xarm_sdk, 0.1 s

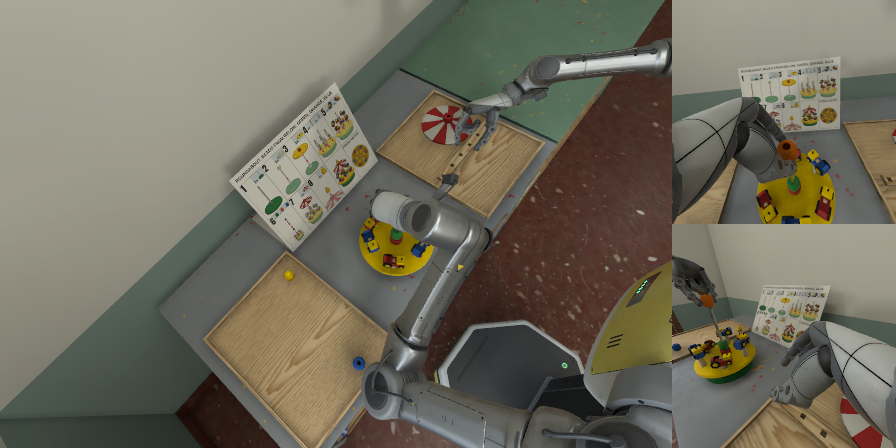R 569 -310 173, -15 64 -75, 89 41 18, 21, tips 14 24 134, 17 77 135, 7 47 80, -11 43 71. L 581 5 260, 13 -43 -89, -96 -30 0, 16, tips 15 -27 134, 16 -70 135, 8 -49 68, -11 -47 60. Base. Camera 340 355 1013, 38 -27 -89, -75 -65 -13
right.set_servo_cartesian([568.6, -309.7, 173.3, 166.8, -39.3, 123.4])
right.set_gripper_position(176)
right.move_thumb(14.3, 24.4, 134.2)
right.move_index(16.7, 77.2, 135.3)
right.move_middle(6.7, 46.9, 79.7)
right.move_ring(-10.7, 43.1, 71.3)
left.set_servo_cartesian([580.6, 5.3, 259.8, 179.8, -26.8, -72.7])
left.set_gripper_position(131)
left.move_thumb(14.7, -27.0, 134.4)
left.move_index(16.2, -69.5, 135.4)
left.move_middle(7.5, -48.7, 67.8)
left.move_ring(-10.7, -47.0, 60.2)
base.move(0.0, 0.0, 0.0)

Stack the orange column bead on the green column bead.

right.set_servo_cartesian([568.6, -309.9, 173.2, 166.8, -39.3, 123.3])
right.move_thumb(13.8, 24.0, 134.2)
right.move_index(16.7, 77.1, 135.7)
right.move_middle(7.2, 47.1, 79.4)
right.move_ring(-10.5, 43.1, 70.5)
left.set_servo_cartesian([580.4, 5.5, 246.7, 179.9, -26.8, -72.8])
left.set_gripper_position(5)
left.move_thumb(14.7, -42.1, 130.3)
left.move_index(18.3, -54.7, 131.4)
left.move_middle(7.5, -48.8, 67.7)
left.move_ring(-10.7, -47.1, 60.2)
